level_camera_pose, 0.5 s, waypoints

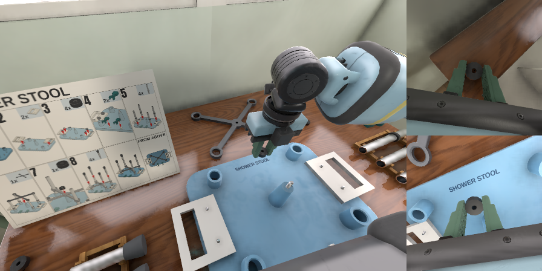R 154 335 250, 1 100 0, 98 -1 19, 26. L -535 418 311, 33 77 55, 86 -1 -51, 26. Base. Camera 445, 0 74 67, 100 0 0
R539584312501600500598499519026 L366605328533577555586499449026 B500500500

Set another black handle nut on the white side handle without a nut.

R538585320501600500595499469000 L356597284536576554584499445001
